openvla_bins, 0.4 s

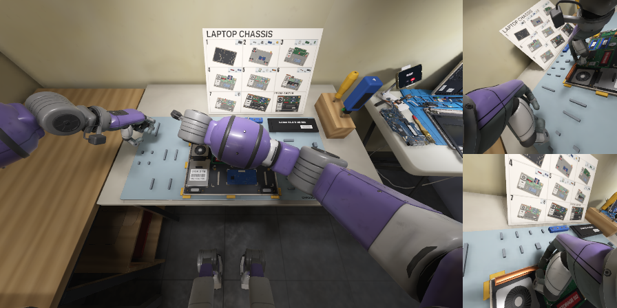R -67 -45 585, -22 44 87, 69 -56 46, 0, tips 18 36 107, 19 53 108, 7 45 63, -10 43 56. L -290 -56 526, 0 50 87, -50 75 -43, 11, tips 18 -28 106, 17 -66 108, 6 -44 74, -10 -40 66. Base. Head 0 60. Camera 511, 0 -50 -87

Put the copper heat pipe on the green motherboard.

129 129 129 124 127 126 0 128 128 128 128 128 128 128 128 128 128 128 128 128 128 128 128 128 128 32 128 128 128 128 128 128 128 128 128 128 128 128 128 128 128 128 128
